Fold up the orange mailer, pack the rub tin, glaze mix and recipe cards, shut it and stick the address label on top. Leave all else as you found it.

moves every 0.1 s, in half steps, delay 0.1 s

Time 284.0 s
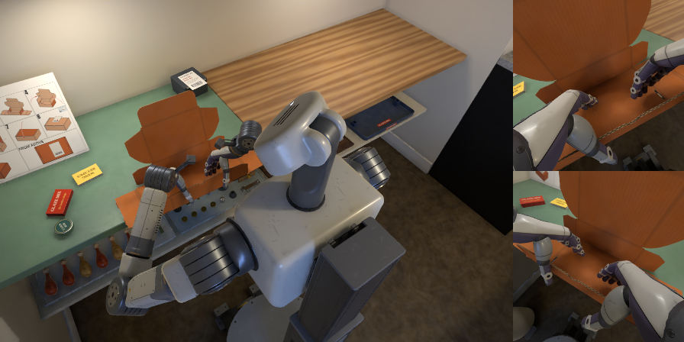C550 R472747444483588455434524571082t515498624i521595626m505595625r487596622l473596606e563750441 L446753435537593504548484414096t515511623i521396625m504394625r488394622l472397603e424741339

R512442518501500502500 Lt501499500
R536450543506500505500
R559468566511500509500
R571482580513498513500 Lt499498501r494496499
R574490583512498514500
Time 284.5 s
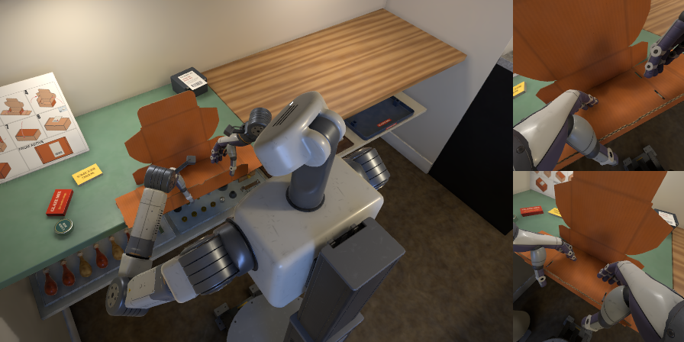C550 R480736451479589459433518572082t515498624i521595626m505595625r487596622l473596606e566747446 L446753435537593504548485414096t516512623i521396625m504394625r488394622l472397603e424741339

R572496581512500514500 Lt499497501r494495498
R566500586509500513500 Lt500496500
R545512595498496511500 Lt500496500
R522524604487492509500 Lr495496499
R502534613477488509500
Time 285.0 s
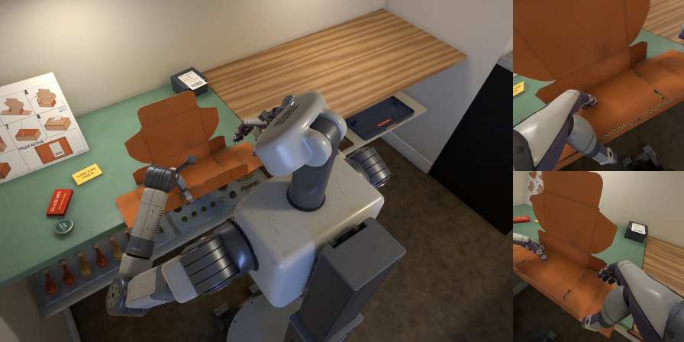C550 R498735474469589465430504572082t515498624i521595626m504595625r487596622l473596606e587745447 L446753435537593504548485414096t515510623i521396625m504394625r487393621l472397603e424741338

R485538609472488509500
R463540598471492510500
R441540577473498511500
R417534537478502510500
R403526496486506507500 Lr495496500
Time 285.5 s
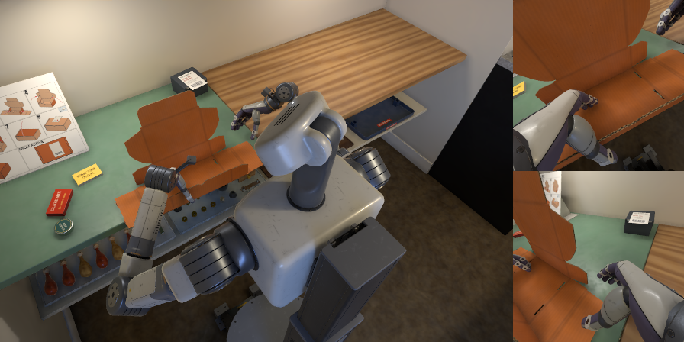C550 R492743498465574443424513564082t515498624i521595626m504595625r487596622l473596606e578739456 L446753435537593504548485414096t515509623i521396625m504394625r487393621l472397603e424741339

R404516459493506505500
R422512435
R464508430
R503506433502500499500e517532462
R526504439502496499500
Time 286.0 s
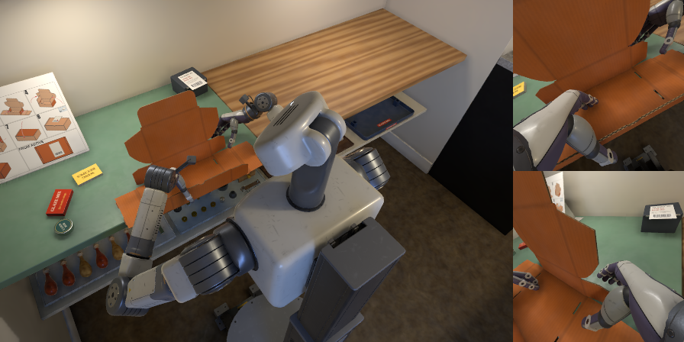C550 R473747488460569439425514565082t515498624i521595626m504595625r487596622l473596606e567743451 L446753435537593504548485414096t515509623i521396625m504394625r487393622l472397603e424741339

R530504448502490496500
R528506464506480491500
R523510477510472486500i500498500
R519510485513468484500 Lr495496499
R517514486516468484500m499497501
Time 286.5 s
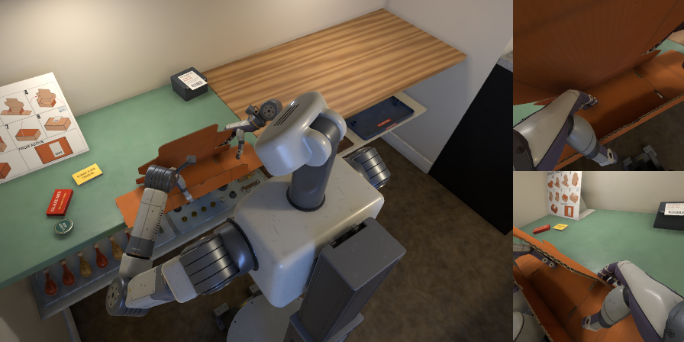C550 R481747475472574439418514556084t515498624i521597625m505598625r487597622l473596606e573746448 L446753435537593504548485414096t515509623i521396625m504394625r487393622l472397603e424741338

R513518484517468486500i500497500
R514522485515476487500m499495501
R518524495509496492500i499495501m499493501 Lt501499501r495500500
R522522507503516498500i499493501m499492501 Li500498500
R526520516498530501500i498491502m499490501 Li501498499r495502501
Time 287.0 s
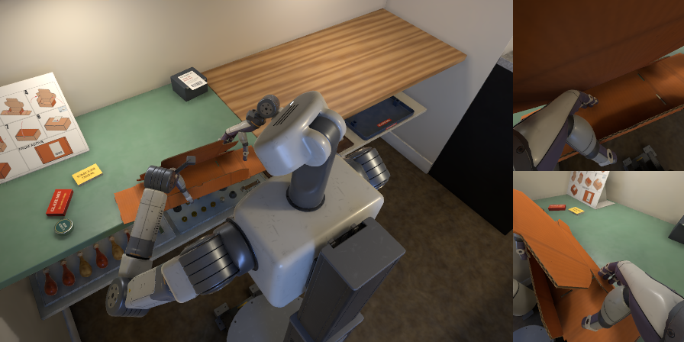C550 R486749473488585448410513542087t515498624i523600624m504601625r487596622l473596606e576743452 L446753435537593505548485414096t515510623i521396625m504394625r488389621l472397603e424741338

R525514519495534503500i498490502m499490501 Lt502498500i501498499
R526508514493536505500m499491500 Lr495503501
R531504503496538505500i499494501 Lr495503501
R542502483497538507500 Li499501501r495503501
R547502466499538506500 Lr495503502
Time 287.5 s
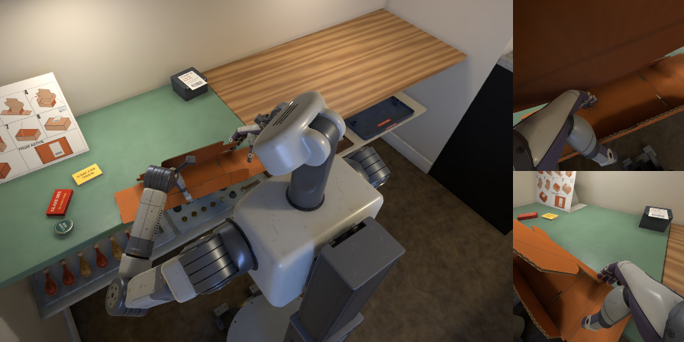C550 R492750476469583454426510567080t515498624i521593626m503594626r487596622l473596606e586748443 L446753435537593504548485413096t516509623i522393624m504394625r488391620l472397603e424741338

R542504455499538506500m501501500e546530418 Lr495504502
R530504455500538507500m501505500e529530415
R505504465502536506500i500498500m501505500e505528422 Lr494504502
R484504477505536507500i500504500e481526433 Lr494505502
R470506484505536507500i501505499
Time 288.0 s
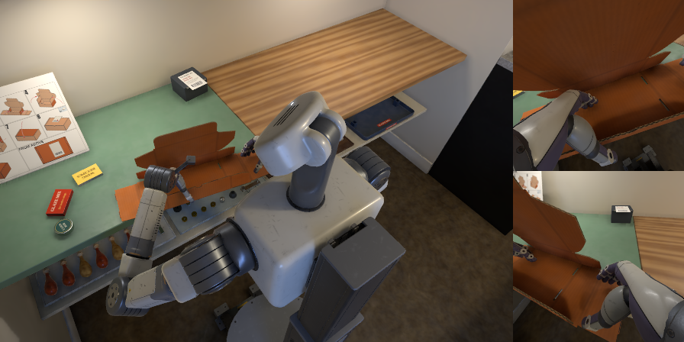C550 R500750466450580469453504588079t515498624i520590626m504594625r487596622l473596606e596756423 L446753435537593504548485413096t516509623i521394624m504394625r488391621l472397603e424741338

R459506497503528508500m500501500
R436506520501504509500 Lr494506502
R415508531500482507500
R413508518498470504500 Lr496508502
R422506495498470501500
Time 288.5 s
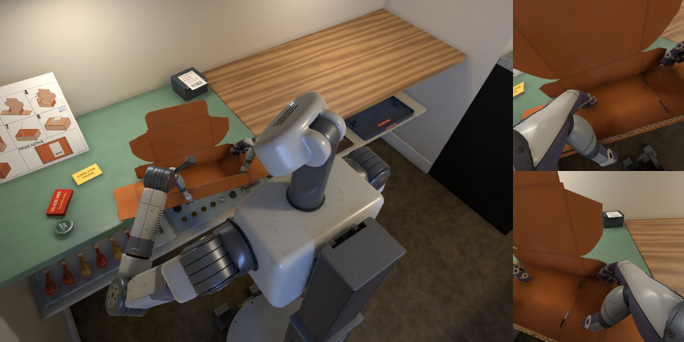C550 R487751467441577477463500593082t515498624i521595625m504595625r487596622l473596606e584759419 L446753435537593504548485413096t516509623i521395624m504394625r487391621l472397603e423741339

R433504476500478500500 Lt500499501r496508502
R441502470500486500500
R445502469500490500500e474494518 Lr497509503
R454502476500492500500e488490528
R473504489e495492518 Lt499498500r497510504
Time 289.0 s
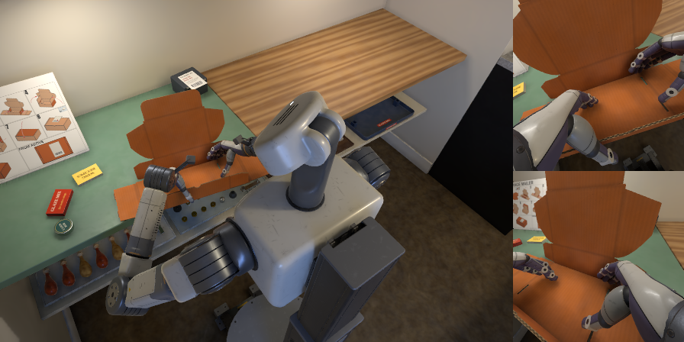C550 R470752461446577466447500585082t515498624i521595625m504595625r487596622l473596606e573758426 L446753436537593504548485414096t516510623i521395624m504394625r486390620l472397603e423741339

R501502504 Lt499498500r497511504
R533500524498500501500
R563496542496500505500 Lt499498501r498511503
R580494557496500508500 Lt499499500
R579496555496500505500 Lr498512503
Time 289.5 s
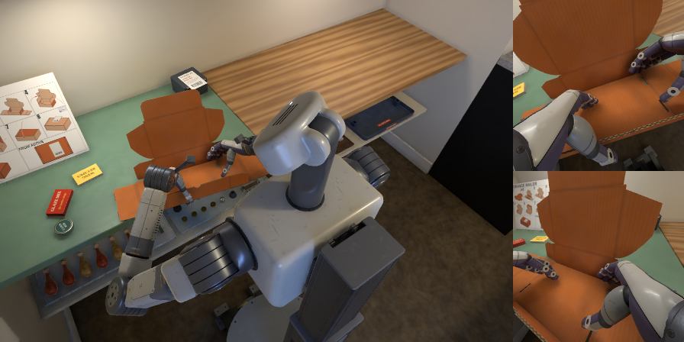C550 R473751463445576464445500584082t515498624i521595625m504595625r488595622l473596606e579756430 L445753436536593505548485414096t516509623i521395624m504394625r487391621l472397603e424741339

R544498533 Lt499498501
R512500511498500501500 Lt499498501r498513503
hold
Lr498513503
Lt499498500
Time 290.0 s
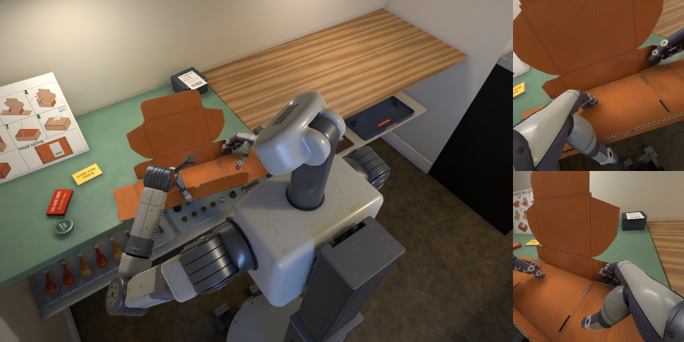C550 R484750470443573463445500584082t515498624i521595625m504595625r487596622l473596606e589754431 L445753436536593505548485414096t516510623i521395624m504394625r487392621l472397603e423741339

Lr498514503
R497504502
R495504503
hold
Lr498514504
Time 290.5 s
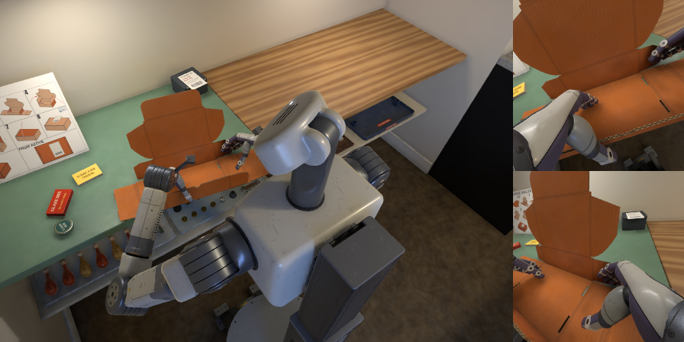C550 R484750471443573463445500584082t515498624i521595625m504595625r487596622l473596606e589754431 L445753436536593505548485414096t515509623i521395624m504394625r487392621l472397603e424741339

R498502501
Lr498515504
R499502503
R521500517498500501500
R547498533
R542498530499500503500
R519500514 Lr498516503
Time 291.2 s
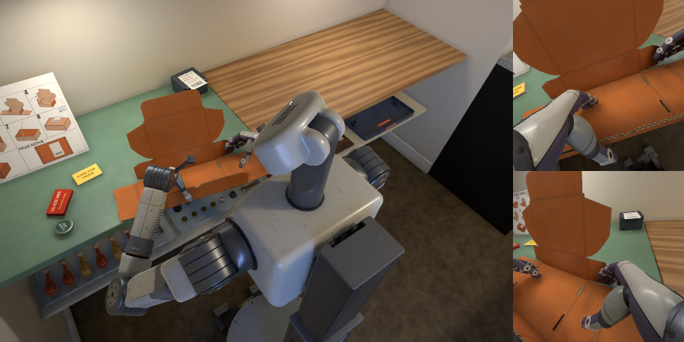C550 R488750474442573462445500584082t515498624i521595625m504595625r487596622l473596606e593753432 L445753436536593505548485414096t516509623i521395624m504394625r487392621l472397603e424741339

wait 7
Lr498516504
hold
hold
hold
hold
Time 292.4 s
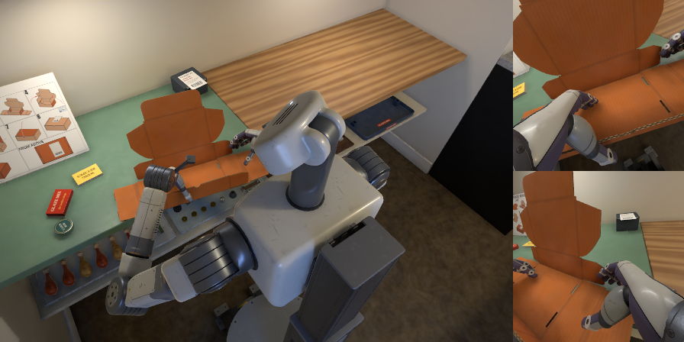C550 R491750476442572463445499584082t515498624i521595625m504595625r487596622l473596606e595752432 L445753436536593505548485414096t515509623i521395624m504394625r488394622l472397603e424741339

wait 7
Lr498517503
hold
hold
Lr498516503
hold
Lr498515503
hold
hold
hold
Lt500498501
Lr498514503
hold
Lt499498500
hold
Lt499499500
Lt499499500
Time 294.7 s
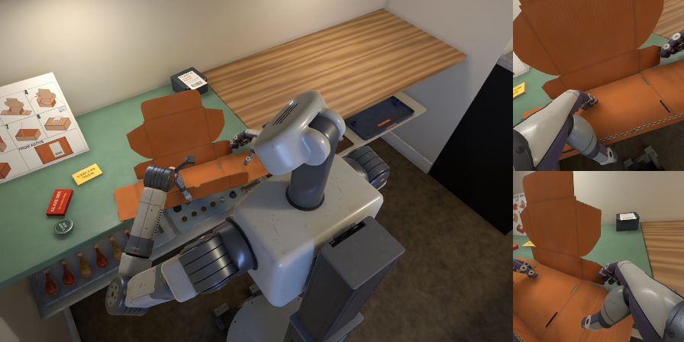C550 R491750476442572463445499584082t515498624i521595625m504595625r487596622l473596606e595752432 L445753436536593505548485414096t516509623i521395624m504394625r488394622l472397603e423741339

Lt499498501
Lr498513503
hold
Lt499499500
hold
Lt499499500
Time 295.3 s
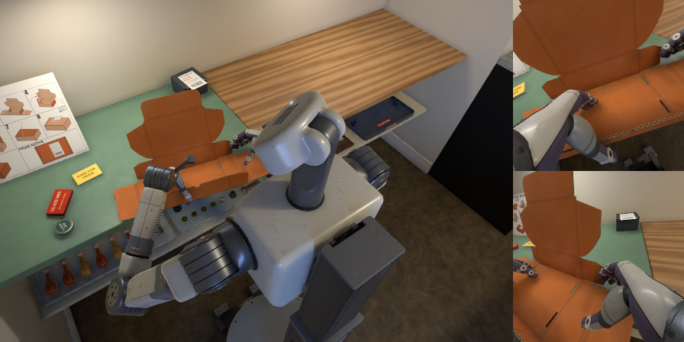C550 R491750476442572463445499584082t515498624i521595625m504595625r487596622l473596606e595752432 L445753436536593505548485414096t515509623i521395624m504394625r488394622l472397603e423741339

hold
hold
Lr498513503
hold
hold
hold
Lr498512503
hold
hold
hold
hold
Lr497512503
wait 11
Lt500499500r497511503
hold
Lt500499500
Lt500499500
Lt500498501
hold
Lt499498501
Lt499498500
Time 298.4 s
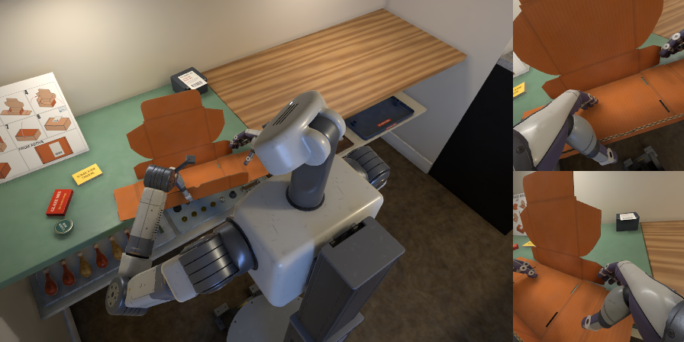C550 R491750475442572463445499584082t515498624i521595625m504595625r487596622l473596606e595752432 L445753436536593505548485414096t516509623i521395624m504394625r487393622l472397603e424741339

Lt499499500
hold
Lt499499500
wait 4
Lt500498501
Lr497512503
hold
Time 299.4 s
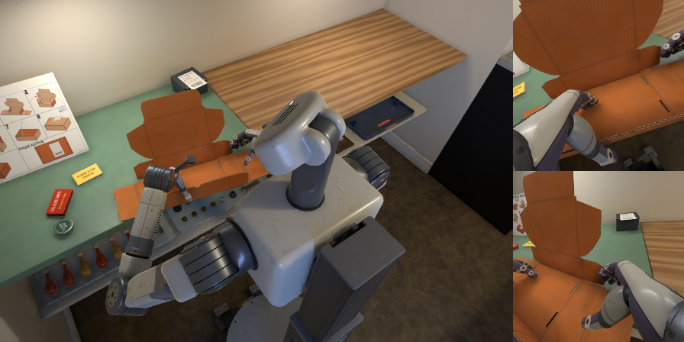C550 R491750475442572463445499584082t515498624i521595625m504595625r487596622l473596606e595752432 L445753436536593505548485414096t515509623i521395624m504394625r487393622l472397603e424741339

Lt500499500
hold
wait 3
Lt500498501
hold
hold
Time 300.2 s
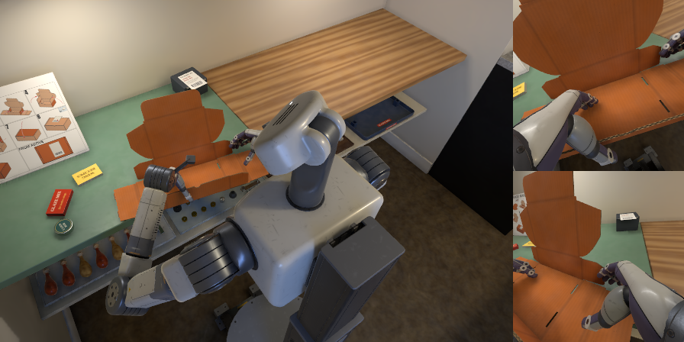C550 R491750475442572463445499584082t515498624i521595625m504595625r487596622l473596606e595752432 L445753436536593505548485414096t516509623i521395624m504394625r487393622l472397603e423741339

Lt499499500
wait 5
Lt500499500
hold
hold
Lt500498501
hold
hold
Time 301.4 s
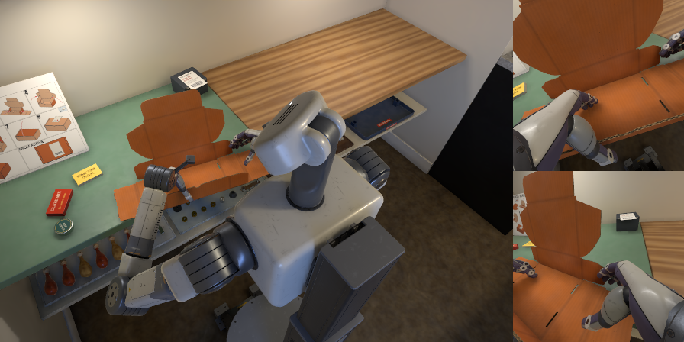C550 R491750475442572463445499584082t515498624i521595625m504595625r487596622l473596606e595752432 L445753436536593505548485414096t516509623i521395624m504394625r487393622l472397603e423741339

Lt500498500
Lt499499500
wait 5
Lt500498500
hold
hold
Lt500499501
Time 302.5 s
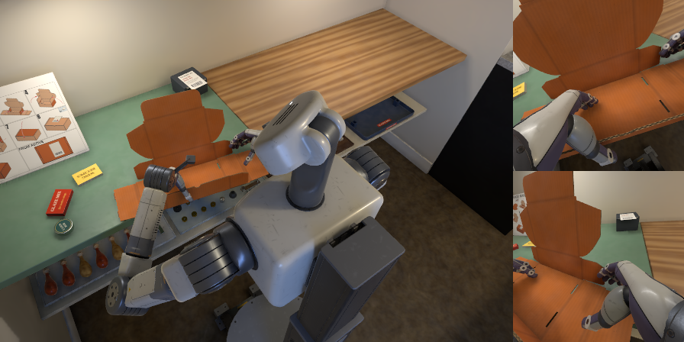C550 R491750475442572463445499584082t515498624i521595625m504595625r487596622l473596606e595752432 L445753436536593505548485414096t516508623i521395624m504394625r487393622l472397603e423741339

hold
hold
hold
Lt500499500
hold
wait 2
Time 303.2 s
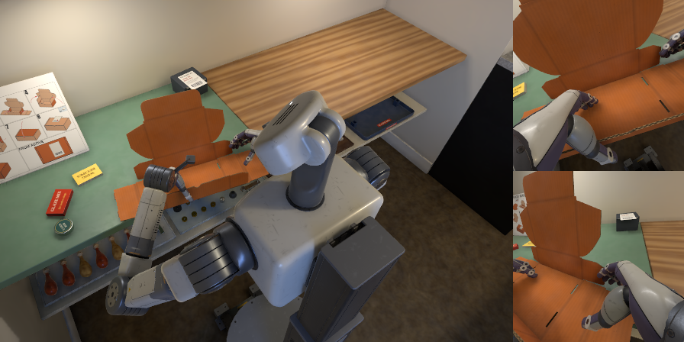C550 R491750475442572463445499584082t515498624i521595625m504595625r487596622l473596606e595752432 L445753436536593505548485414096t516509623i521395624m504394625r487393622l472397603e423741339

hold
hold
hold
hold
hold
hold
hold
hold
hold
Lt499498500
hold
hold
hold
hold
hold
Lr498512502
Lt500499500
hold
hold
Lr497512503
hold
Lr497512504
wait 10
R509498492507498493500
R523496480516498484500
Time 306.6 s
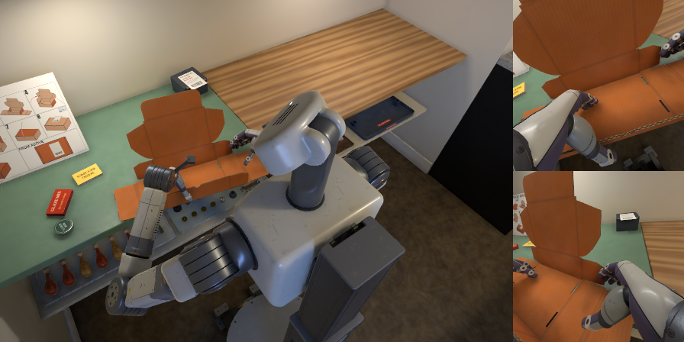C550 R491750475442572463445499584082t515498624i521595625m504595625r487596622l473596606e595752432 L445753436536593505548485414096t516508622i521395624m504394625r488393622l472397603e424741339

R531494474521498478500
R531494471524498479500
R532496469528502484500
R531498464528506491500
R527498462526510499500
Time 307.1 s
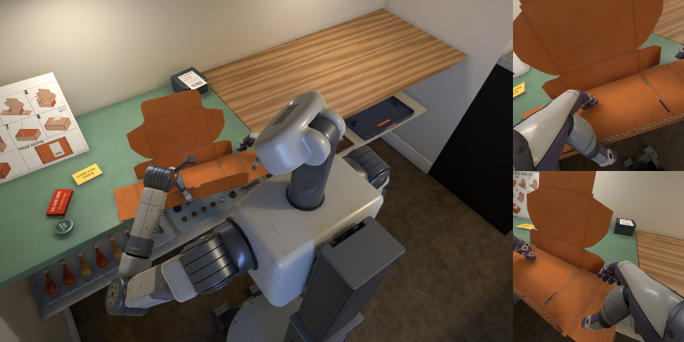C550 R499749469454586478444491583082t515498624i521595625m504595625r487596622l473596606e602750431 L445753436536593505548485414096t516508622i521395624m504394625r488393622l472397603e423741339

R526500463528514505500
R523510463527514508500
R521520467524514508500 Lr497512502
R513536479516508506500
R504548495507504503500
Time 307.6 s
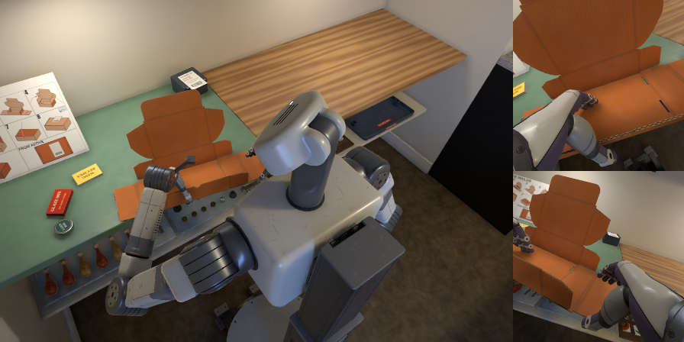C550 R506750460450587506455469584082t515498624i521595625m504595625r487596622l473596606e611752410 L445753436536593505548485414096t516508622i521395624m504394625r488393622l472397603e423741339

R493536514
R486514529500498500500 Lr497512503
R485502535500494500500
R489502537499490498500
R490500536499486498500 Lr497512504
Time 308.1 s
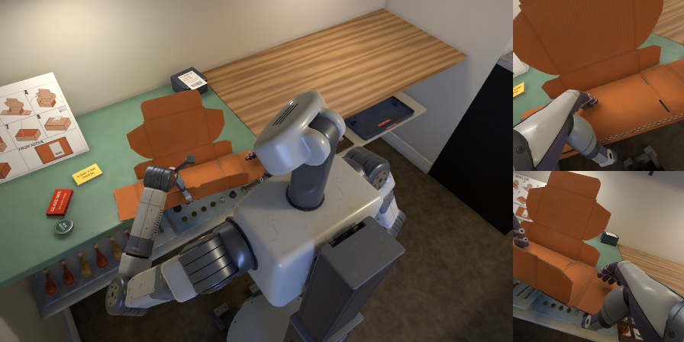C550 R505756464449586508455465582082t515498624i521595625m504595625r487596622l473596606e612752408 L445753436537593504548485414096t516508622i521395624m504394625r487393621l472397603e424741339

R490500538500486500500
R487500538500488500500t499502500
R486502536500486500500t498503500
R485500535500486500500 Lr498514503
R486500533500488500500
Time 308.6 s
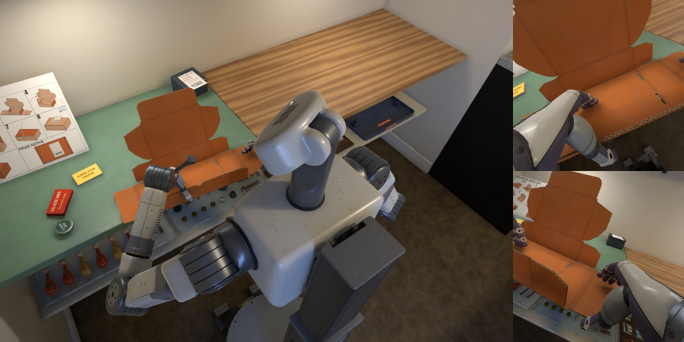C550 R502756472449586502445466576084t516496624i521595625m504595625r487596622l473596606e614747423 L445753436536593505548485414096t516508622i521395624m504394625r487391621l472397603e424741339

R490500521500492500500t498503501 Lr498515503
R498498508t498504501 Lr497515504
R505486497496496498500 Lr497515504
R508470494489494495500
R502460503483488490500 Lr497516504
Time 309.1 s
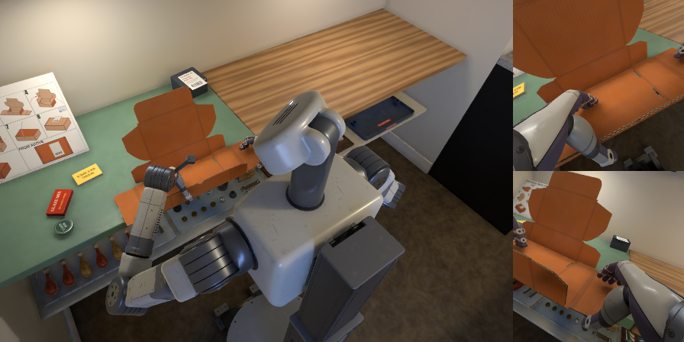C550 R501755476449586497440467573082t514499625i521595625m504595625r487596622l473596606e615743431 L445753436536593505548485414096t516508622i521395624m504394625r488392621l472397603e424741339

R492462517478484486500t501500500
R486474533477480484500t501498500 Lr497517503
R483486543480478485500
R481492550483478482500
R481496550483476482500 Lt498499501
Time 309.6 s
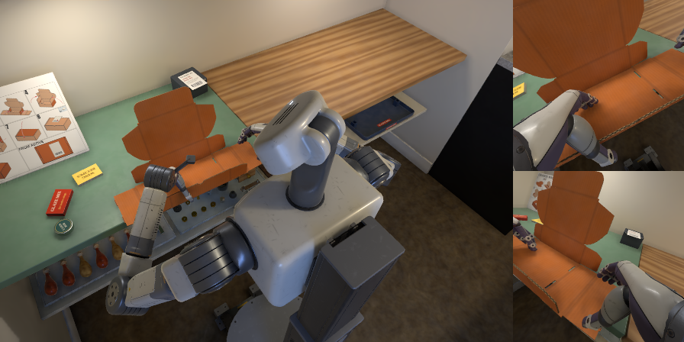C550 R500747481462589475427487567082t515499625i521595625m504595625r487596622l473596606e611733449 L445753436536593505548485414096t516508622i521395624m504394625r488393621l472397603e424741339

R479496551483476482500 Lr497516503
R477498552483478482500 Lt498499500
R466498557485478481500
R456500559488480482500 Lr497515504
R451500555490484482500
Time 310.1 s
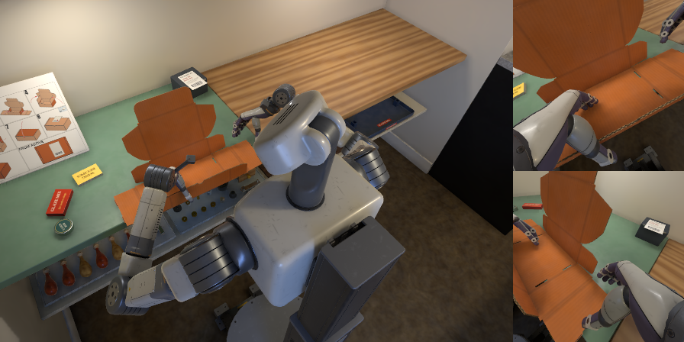C550 R495746494484588455414510550082t515498625i521595625m504595625r487596622l473596606e592727464 L445753436536593504548485414096t515509622i521395624m504394625r487394621l472397603e423741339

R457502546493490486500
R471502529497496492500 Lr497514503
hold
Lr497513503
hold
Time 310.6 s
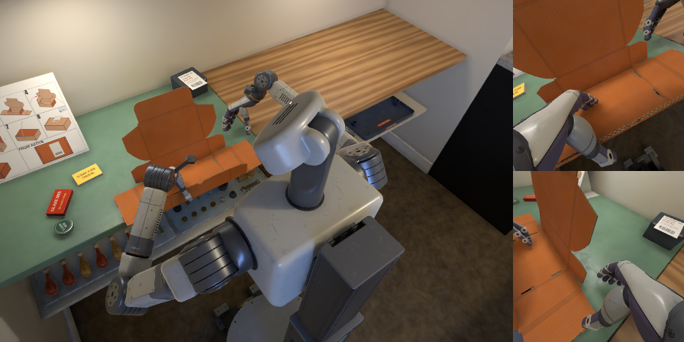C550 R487746503497586449411521541082t515498625i521595625m504595625r487596622l473596606e574720471 L445753436536593505548486414096t515509622i521395624m504394625r488394622l472397603e423741339

R498502501500500500500 Lt500499501
Lr497513503
Lt500499500
Lr497512503
hold
hold
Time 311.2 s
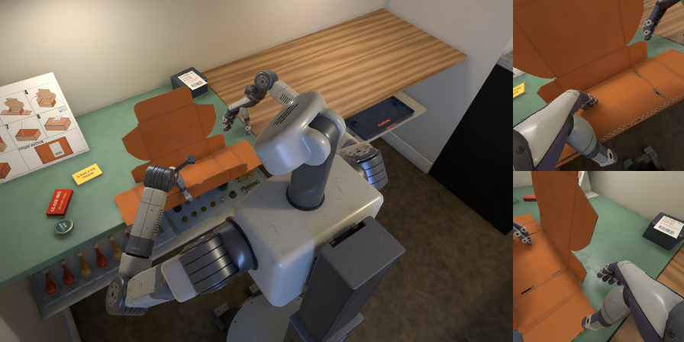C550 R488746503497586450411521541082t515498625i521595625m504595625r487596622l473596606e574720471 L445753436536593505548485414096t516509622i521395624m504394625r488394622l472397603e423741339

Lr497512502
hold
hold
Lr497512503
hold
Lr497511503
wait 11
Lr497511504
hold
hold
Lr497511503
hold
Lr497511502
hold
Lr497510502
hold
hold
hold
hold
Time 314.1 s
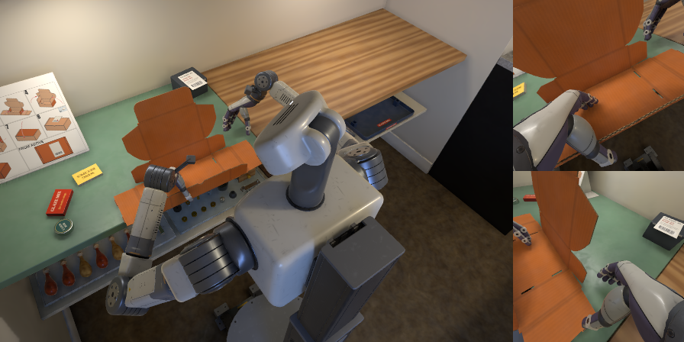C550 R488746503497586450411521541082t515498625i521595625m504595625r487596622l473596606e574720471 L445753436536593504548485414096t516509622i521395624m504394625r488393621l472397603e424741339

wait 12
Lr496510502
hold
hold
hold
hold
hold
hold
hold
hold
hold
Lr497510503
hold
R493504497
R480510477500504500500
R468514457500508500500
R478512454
R496506462500504500500
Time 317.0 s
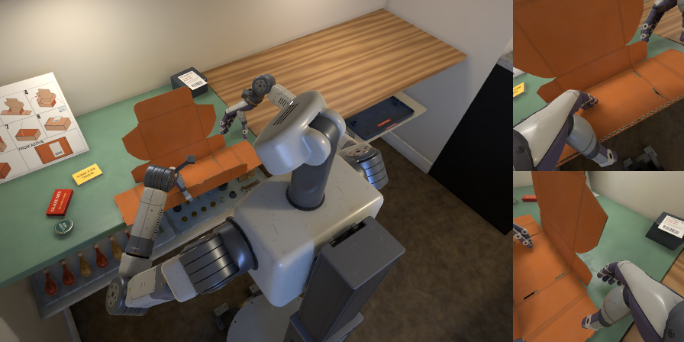C550 R484748498495586450412520544082t515498625i521595625m504595625r487596622l473596606e574723469 L445753436536593504548485414096t516509622i521395624m504394625r488393621l472397603e424741339

R509500467 Lr496510504
R511494466498502501500
R508492466499502503500
R502496464499502503500
R495496465499502503500 Lr496510502
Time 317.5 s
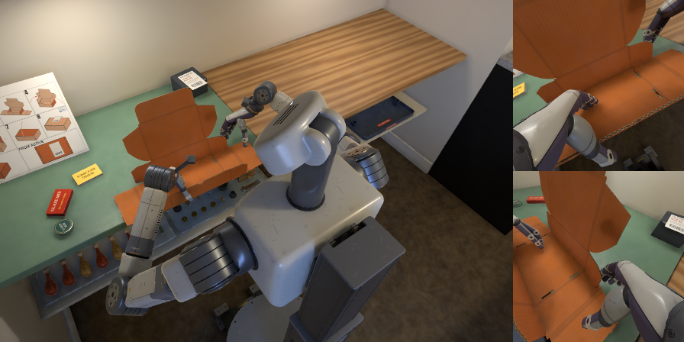C550 R485747488493587450413519546082t515498625i521596625m504595625r487596622l473596606e580726467 L445753436536593505548485414096t516509622i521395624m504394625r488393622l472397603e424741339

R492496464499502503500
R488496465499502503500i500499501
R484500465499502503500
R477502467499502503500
R474504469499502503500i501501500
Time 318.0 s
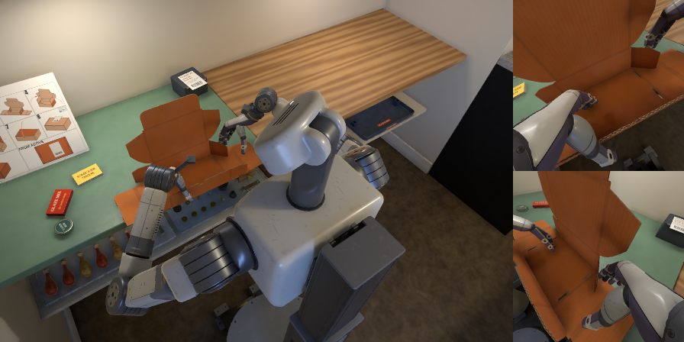C550 R484746478489586451414517548081t515498625i520594626m504595625r487596622l473596606e583729464 L445753436536593505548485414096t516509622i521395624m504394625r487393622l472397603e424741339

R470506474499502503500
R468508478499502503500
R466510482499504503500i502502499 Lr497509502
R467510486499502503500i502502499
R479508495
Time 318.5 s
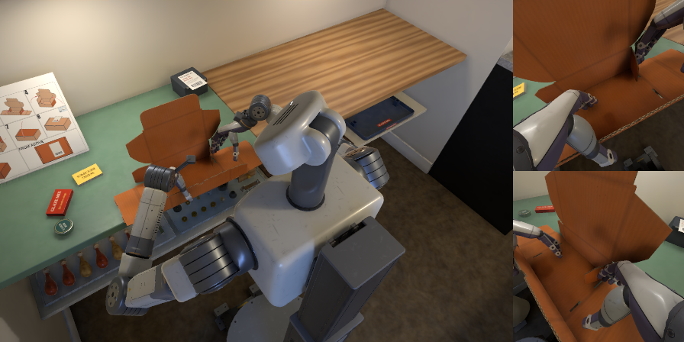C550 R476747471485586451415514551081t515498625i521594626m504595625r487596622l473596606e579732462 L445753436536593505548485414096t516509622i521395624m504394625r487393622l472397603e424741339

R499504503i501502500
R532502512i500502500
R561502522498504501500
R578502526496514505500
R580504525496524508500i499499500
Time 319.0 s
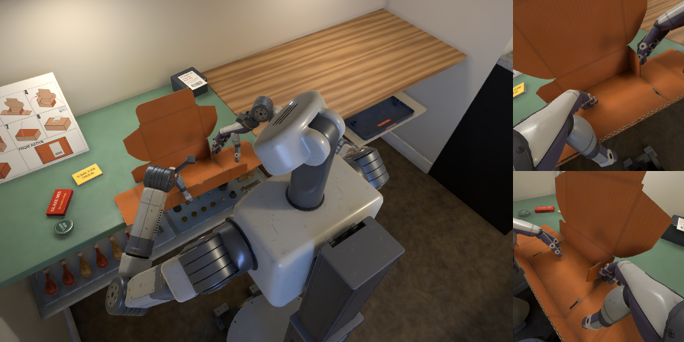C550 R481748472484586451416514552083t515498625i522596625m504595625r487596622l473596606e584732461 L445753436537593504548485414096t516509622i521395624m504394625r488393621l472397603e424741339

R565506521495532511500
R545508513495534511500
R529512500497536507500
R521514485499536506500 Lr496510503
R526510463501530504500
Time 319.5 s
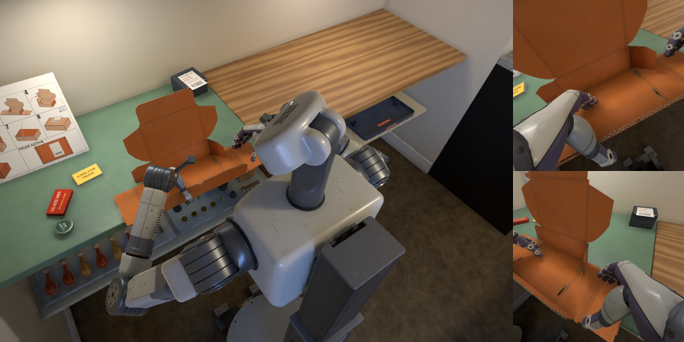C550 R496749476463582456432509573082t515498625i521596625m504595625r487596622l473596606e604734453 L445753436537593504548485414096t516509622i521395624m504394625r488393621l472397603e424741339

R531504450501522504500
R521502467499512503500
hold
R497502502
hold
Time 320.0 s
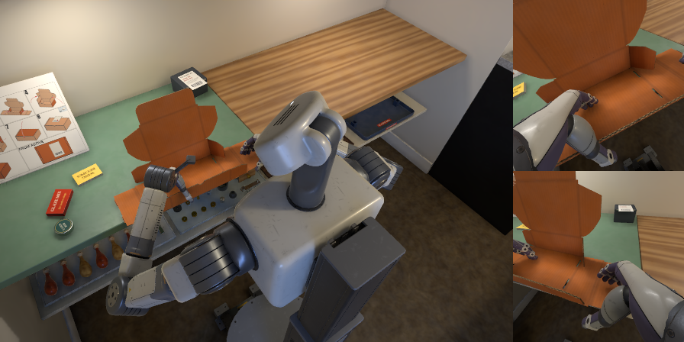C550 R501750468453581464446507584082t515498625i521596625m504595625r487596622l473596606e614735444 L445753436537593504548485414096t516509622i521395624m504394625r487393621l472397603e424741339

R497502502500500500500
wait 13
Lt499499500
hold
hold
hold
hold
hold
hold
hold
hold
Lr496511503
hold
hold
hold
hold
hold
hold
hold
hold
hold
hold
hold
Lr497510503
hold
hold
Lt500500501
hold
Lt500499500
Lt500498500r497511502
hold
hold
hold
hold
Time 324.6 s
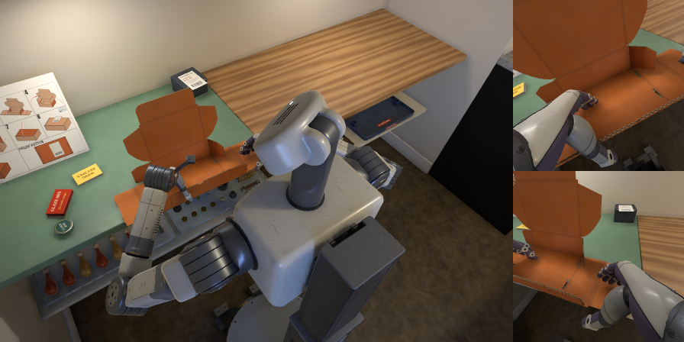C550 R501750469453581463446507584082t515498625i521596625m504595625r487596622l473596606e613736444 L445753436537593504548485414096t516509622i521395624m504394625r488393621l472397603e423741339

hold
hold
Lr497510503
hold
hold
Lr497511504
hold
hold
Lt499499500
hold
Lr496510502
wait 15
R478504489503510505500
R458506480507520510500
R453504488506520508500 Lr497509502
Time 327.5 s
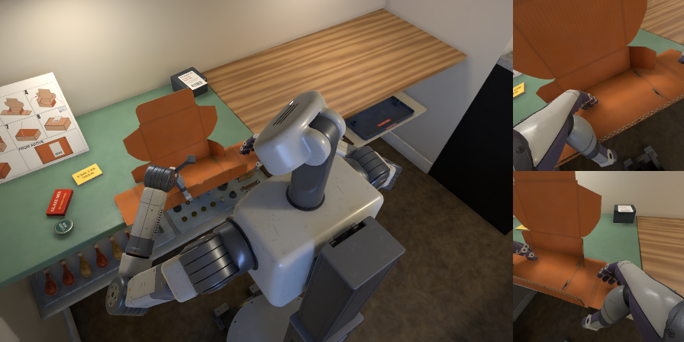C550 R500750468451580465448505585082t515498625i521596625m504595625r487596622l473596606e612737443 L445753436536593504548485414096t515508622i521395624m504394625r487393622l472397603e423741339

R462502504503514505500
R466502518502508503500
R467500523
R463500520500496500500
R459502514500490500500
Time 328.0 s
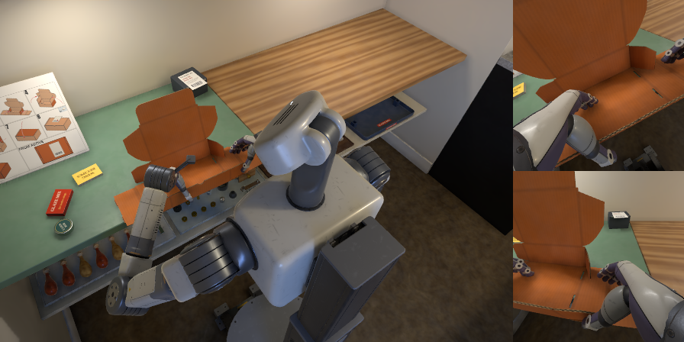C550 R489750469444579474458500591083t514498625i521596625m504595625r487596622l473596606e602745440 L445753436536593504548485414096t515508622i521395624m504394625r487393621l472397603e424741339

R455502509498484501500t502501500
R455502504499482503500t502502500 Lr497510503
R453502495498480504500t503502500
R452502487498480504500t503502500
R456504482498488501500
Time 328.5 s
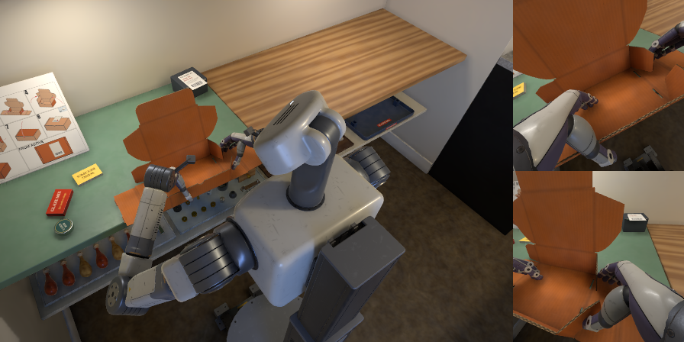C550 R479750470447577465445500583082t513498624i521595625m504595625r487596622l473596606e592744446 L445753436536593504548485414096t515508622i521395624m504394625r487393621l472397603e424741339

R461506478t504500500 Lt500500501
R463508477500504500500
R463508477500508500500t504500500 Lt500499500
R464508476500510500500 Lr497510503
R468508478500510500500e471514486
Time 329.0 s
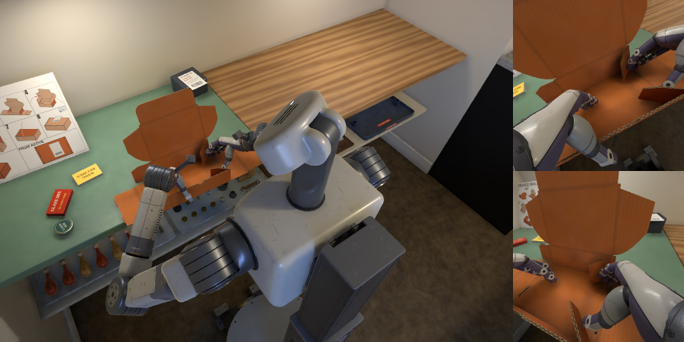C550 R469751464448577463442500581081t516500624i521595625m504595625r487596622l473596606e583747446 L445753436537593504548485414096t515510623i521395624m504394625r488393621l472397603e424741339

R479506487t501498500
R496502501
R527500522498502501500t500498500
R557498541498500504500t499498500
R578496554496500505500 Lr496510503
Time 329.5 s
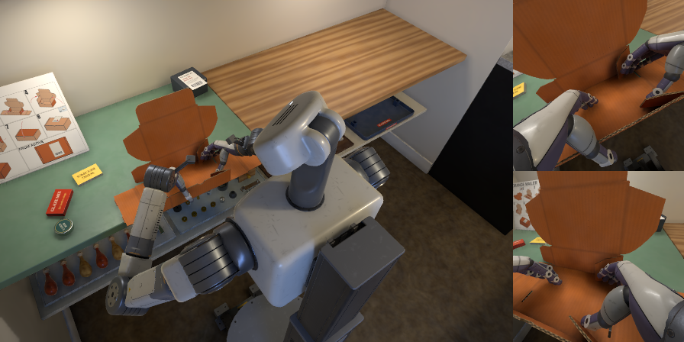C550 R467751463446576465446500584081t517499624i521595625m504595625r487596622l473596606e582748444 L445753436537593504548485414096t516508622i521395624m504394625r488393621l472397603e424741339

R585494558495500506500t498499500
R582494556495500506500
R568494546496500505500t499501500
R538498527
R512500511
